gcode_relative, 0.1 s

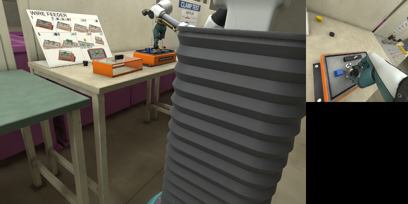R 569 -363 969, 0 2 -100, 70 -71 -1, 10, tips 17 30 124, 15 66 125, 7 43 65, -9 41 58, -21 41 52. Base. Camera -158 619 1089, 55 -74 -38, -79 -61 6

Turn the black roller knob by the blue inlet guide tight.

G91 G1 X0.0 Y0.0 Z0.0 A-0.1 B0.2 C-11.8 S0.0
M100 (middle) 0.0 1.0 -1.5
M100 (ring) -0.9 0.7 -0.7
